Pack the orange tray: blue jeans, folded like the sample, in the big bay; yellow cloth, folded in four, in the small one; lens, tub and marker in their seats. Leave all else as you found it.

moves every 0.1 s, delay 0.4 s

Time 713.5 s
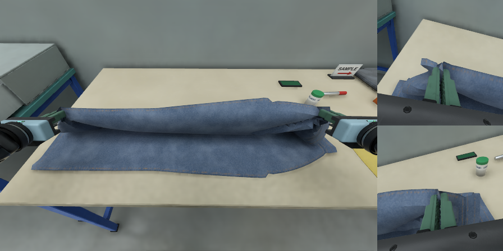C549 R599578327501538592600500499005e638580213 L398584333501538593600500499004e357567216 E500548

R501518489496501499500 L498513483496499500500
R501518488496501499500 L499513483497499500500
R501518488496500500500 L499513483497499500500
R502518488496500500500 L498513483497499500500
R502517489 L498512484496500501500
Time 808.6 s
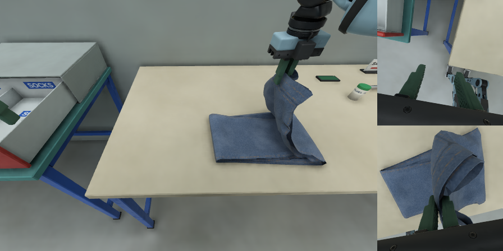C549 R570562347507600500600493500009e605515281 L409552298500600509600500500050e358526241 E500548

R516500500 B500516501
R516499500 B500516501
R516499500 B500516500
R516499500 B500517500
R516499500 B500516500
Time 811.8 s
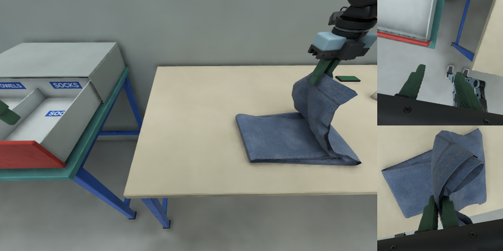C549 R595563347509600500600491500009e615517274 L409552298500600509600500500050e359526241 E500548

R485510499502499493500
R485509499501500493500
R485510499501500493500
R485513499502499494500
R486515499503499495500
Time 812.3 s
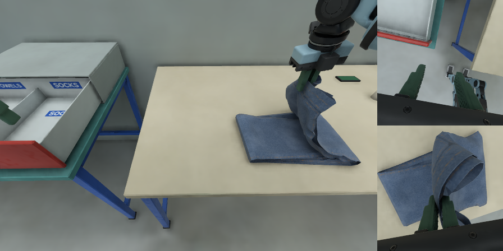C549 R587569346522597504597477501009e612517277 L409552298500600509600500500050e359526241 E500548

R486516499503499496500
R486517499502499496500
R486517499502499496500e492507508
R486517499502499496500
R486517499502499496500
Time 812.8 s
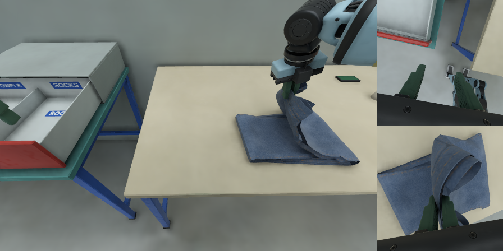C549 R580576346533594508594467501009e608517280 L409552298500600509600500500050e359526241 E500548

R487516500503499496500
R489516499e494510507
R492515499e498515506
R494515500e498516506
R494515500e499517505
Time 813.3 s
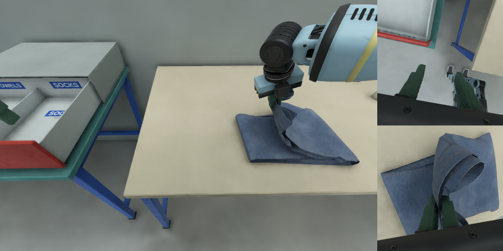C549 R572586345539591512592460501008e603520284 L409552298500600509600500500050e359526241 E500548

R494515500e498519506
R494515499e499520504 Le500501500
R494515499e499521504
R495513500e500523503
R497509500
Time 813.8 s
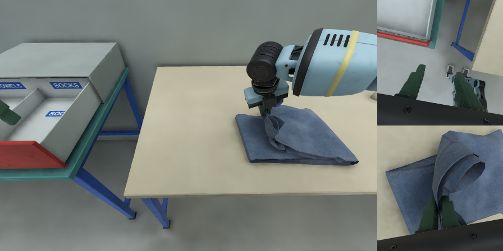C549 R569594345540591513591460501008e602529287 L409553298500600509600500500050e359526241 E500548

hold
hold
hold
hold
hold
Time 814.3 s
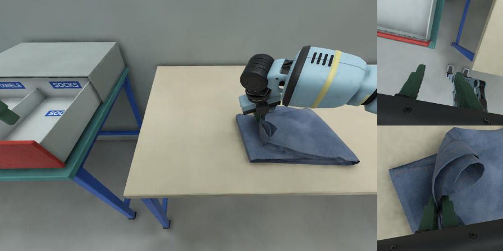C549 R567599345540591513591460501008e602537288 L409552298500600509600500500050e359526241 E500548

R497504500500500503500
R495507500500500506500e502500499
R494509500499500508500e503498498
R494508500500500508510e505498497
R496506499500500505500
R498502500500500502500
hold
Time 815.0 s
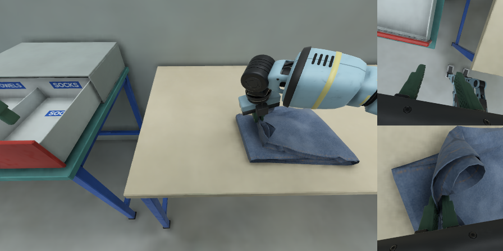C549 R565602345535593513594465501008e603537288 L409553298500600509600500500050e359526241 E500548

R499500500500500500509
R498500499
R497500499500500501500
R493501500500500504500
R488502500500500507500
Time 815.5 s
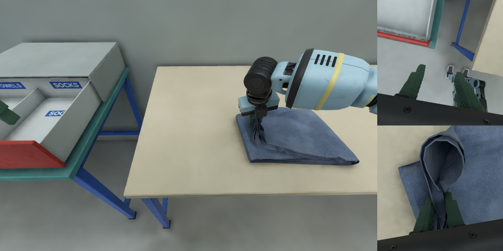C549 R564604345529595513596471501025e604537287 L409552298500600509600500500050e359526241 E500548

R485502500500500508500
R483502500500500509500
R483502500499500509500
R484502501499500509500
R484502501500500509500e500499500
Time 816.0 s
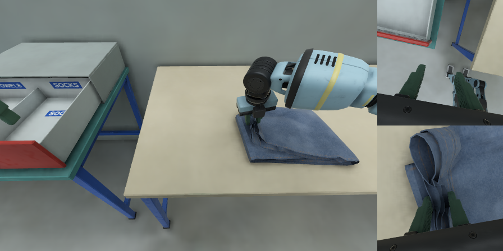C549 R560604345522597513597477501028e604538287 L409552298500600509600500500050e359526241 E500548

R484502500500500509500e501497499
R483501500500500509500
R485500500500500509516
R494489498499499508500
R504476496497499506526
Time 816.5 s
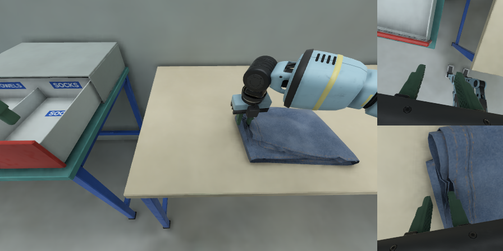C549 R551605345506599512600494501028e604538287 L409552298500600509600500500050e359526241 E500548

R509469496496500505500
R511470496496500504523
R515473495
R520475494499500501526
R523476494e516494487
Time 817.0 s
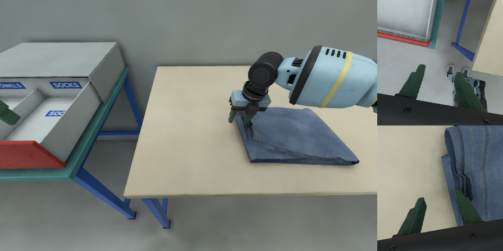C549 R548599344492599509600507502060e607536285 L409552298500600509600500500050e359526241 E500548

R522478495500500500500
R514488497
hold
R500500500
hold
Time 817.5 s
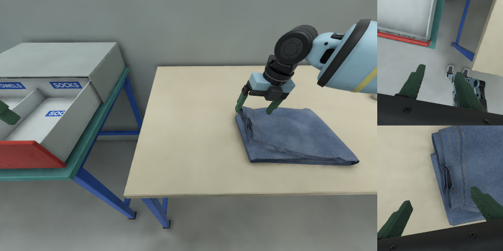C549 R558585341489599507599511501100e615531279 L409552298500600509600500500050e359526241 E500548

R500501500500500499497
R500511500499500495500
R500520500498500490496
R499525499497500487500
R499525499497500487497
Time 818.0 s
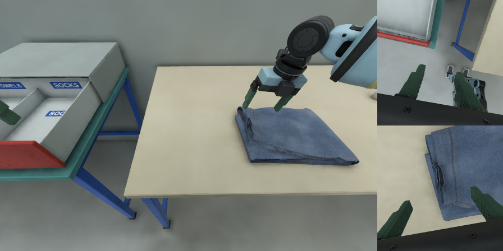C549 R560583341489599507599511501100e615531279 L409553298500600509600500500050e359526241 E500548

R500525499497501487500e483507512
R500525499498501488500
R500526499498500493500
R500526500
R500526500
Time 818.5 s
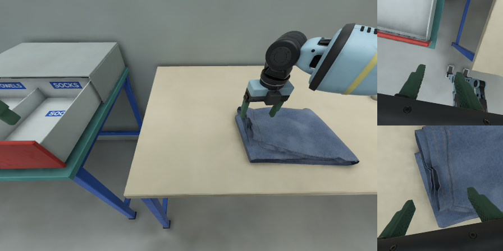C549 R560594340509600502600491501090e607532285 L409553298500600509600500500050e359526241 E500548

R500524500501500500500
R500519500
R500512500
R500509500
R500508500
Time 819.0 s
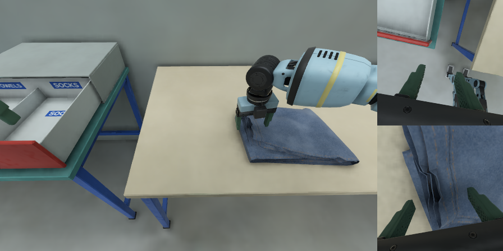C549 R559608340517598500598483501090e603538288 L409552298500600509600500500050e359526241 E500548

R500505500e501507500
Re501506500
hold
hold
hold
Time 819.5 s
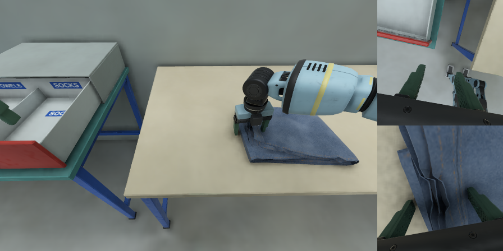C549 R560613340518598501598482501090e603540288 L409552298500600509600500500050e359526241 E500548

R502502500500500500494
R503502500500500499489
R505502500
R506502500500500498483
R506502500
R503502500499500498492
R503501500499500498500
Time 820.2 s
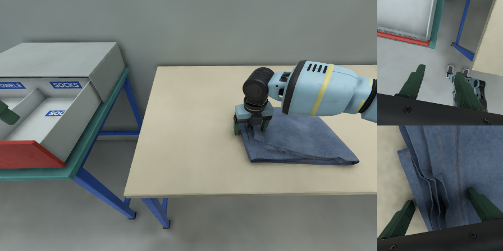C549 R560613340518598501598482501090e604540288 L409552298500600509600500500050e359526241 E500548

R503501500500500498494
R504502500500500498500
R504502500500500498494
R504501500500500498500
R504502500500500498493
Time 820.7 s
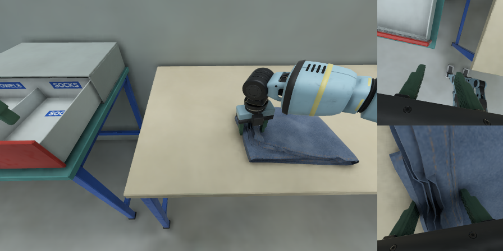C549 R562613340522598500598478501063e603540288 L409552298500600509600500500050e359526241 E500548

R504502500500500497500
R504502500500500498494
R504503500
R505503500500500500493
R505503500
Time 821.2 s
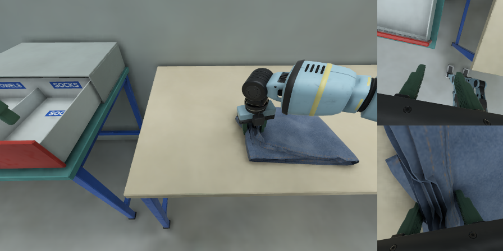C549 R564613340526597501597474501051e602539288 L409552298500600509600500500050e359526241 E500548

R504504500499500500493
R505504500
R504505500500500500492
R505506500500500500500
R505506500499500500490
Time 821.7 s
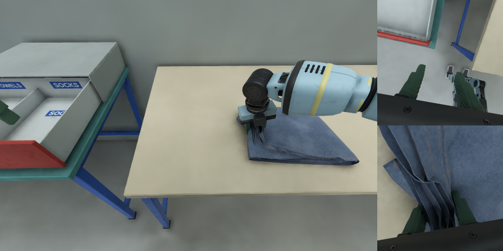C549 R565613340528596501596472501036e603539288 L409552298500600509600500500050e359526241 E500548

R505507500
R505508500500500501490
R505507499500500501490
R505508499499500501490
R504508499499500500490
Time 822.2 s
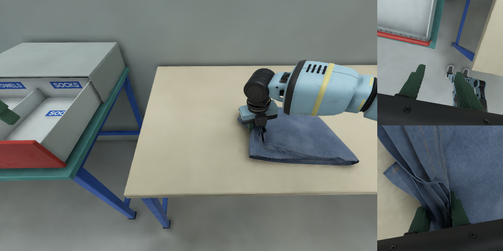C549 R567613341529596501596471501028e603539288 L409552298500600509600500500050e359526241 E500548

R504507499499500500490
R504503499499500501500
R505497499499500503500
R505493499499500504500
R504490499500500503490
